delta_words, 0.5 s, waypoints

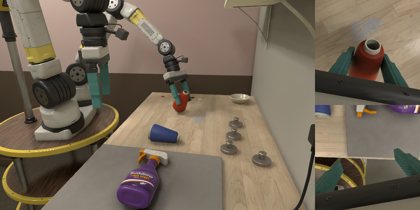R -168 192 615, 0 100 0, 1 0 -100, 110. L 111 345 1000, 27 89 -37, -81 0 -58, 55. Camera 417, -1 34 94, 100 4 0

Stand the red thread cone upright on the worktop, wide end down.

R right 0 tipaway 0 L right 6 up 1 near 3 tipnear 16 cw 10 tipright 9 close 10
